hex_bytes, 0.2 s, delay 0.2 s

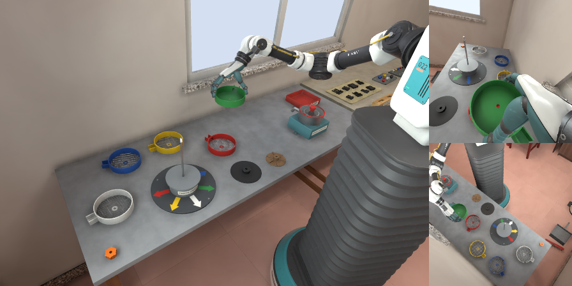R 86 554 1015, 9 91 -41, -98 0 -21, 96, tips 15 -22 117, 21 119 115, 3 117 121, -13 114 117, -28 109 99. Base. Camera 790, 2 63 78, 100 -3 0

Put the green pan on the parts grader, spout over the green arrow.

8BF7618127357F999C0007EF7EF7FF80080080080D7F6808800800800800800800800800800
